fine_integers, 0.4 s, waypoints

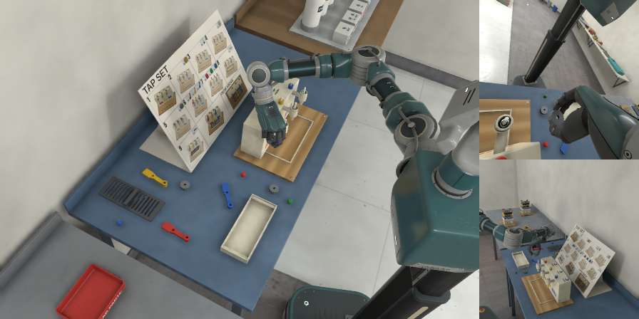R 390 -376 993, 0 0 -100, -58 81 1, 25, tips 15 26 124, 24 66 126, 6 67 125, -10 42 56, -22 42 51. Base. Camera 469 510 2042, 1 -60 -80, -99 -11 7
38957,-37577,99312,9553,-29897,-83,2517,1524,2593,12440,2357,6559,12555,631,6661,12502,-971,4250,5596,-2176,4173,5114,0,0,0

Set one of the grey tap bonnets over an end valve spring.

35486,-44908,102020,10520,-29554,-62,1050,1725,4399,11939,2220,5648,12255,554,5872,12206,-1071,4350,5596,-2142,4174,5114,0,-2,0
